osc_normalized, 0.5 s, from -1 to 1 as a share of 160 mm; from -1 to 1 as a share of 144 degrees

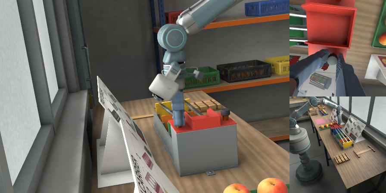R 443 -569 1007, 0 -1 -100, 90 43 0, 26. Base. Camera 1349 -153 1343, -84 -48 -24, -47 87 -11

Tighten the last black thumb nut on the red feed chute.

[0.007, -0.017, 0.001, 0.000, 0.001, -0.079, 1.00, 0.000, 0.000, 0.000]
